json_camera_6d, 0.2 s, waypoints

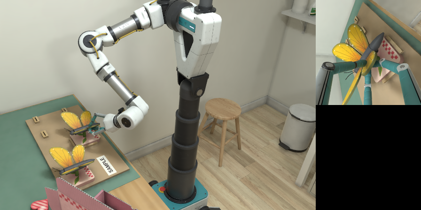R -321 111 1480, -72 19 67, 30 95 5, 0, tips 0 -9 199, 4 2 198, -5 2 198. Base. Camera 1027, 4 -83 -55
{"arm": {"position": [-0.321, 0.111, 1.480], "rotation": [0.624, -0.237, 0.745, 0.301, 0.952, 0.050], "gripper": 0.000, "thumb": [0.000, -0.009, 0.199], "index": [0.004, 0.002, 0.198], "middle": [-0.005, 0.002, 0.198]}, "base": [0.000, 0.000, 0.000]}

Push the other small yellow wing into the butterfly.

{"arm": {"position": [-0.322, 0.111, 1.482], "rotation": [0.625, -0.237, 0.744, 0.301, 0.952, 0.050], "gripper": 0.000, "thumb": [0.000, -0.010, 0.199], "index": [0.004, 0.002, 0.199], "middle": [-0.005, 0.002, 0.198]}, "base": [0.000, -0.001, 0.000]}
